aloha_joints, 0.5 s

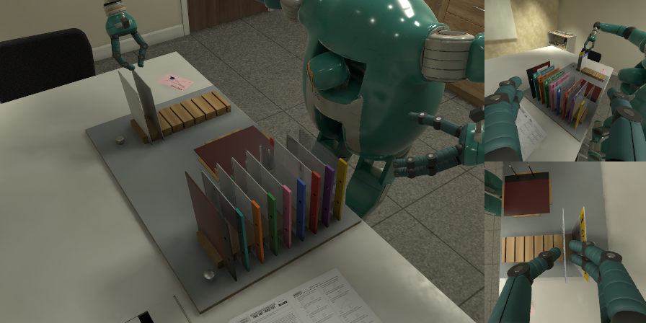R joints 69 91 -57 66 125 -92 1, 462 -493 259, 3 46 -89, 99 -13 -3, 12, tips 0 -15 146, 12 14 147, -12 14 146. L joints 113 136 -108 120 -7 60 -172, 328 334 403, 40 -87 -27, -89 -44 9, 126, tips 0 75 145, 12 -74 147, -12 -74 147. Torso joints 467. Base. Camera 992 632 947, -48 -57 -67, -76 65 0
[1.977, 2.374, -1.880, 2.100, -0.121, 1.046, -2.998, 1.00, 0.000, 0.075, 0.145, 0.012, -0.074, 0.147, -0.012, -0.074, 0.147, 1.208, 1.586, -0.988, 1.147, 2.190, -1.603, 0.020, 0.10, 0.000, -0.015, 0.146, 0.012, 0.014, 0.147, -0.012, 0.014, 0.146, 0.467, 0.000, 0.000, 0.000]

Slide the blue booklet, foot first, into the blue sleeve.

[1.977, 2.374, -1.880, 2.100, -0.121, 1.047, -2.998, 1.00, 0.000, 0.075, 0.145, 0.012, -0.074, 0.147, -0.012, -0.074, 0.147, 1.129, 1.576, -0.992, 1.173, 2.200, -1.522, -0.009, 0.03, 0.000, -0.010, 0.146, 0.012, 0.010, 0.147, -0.012, 0.011, 0.147, 0.467, 0.000, 0.000, 0.000]
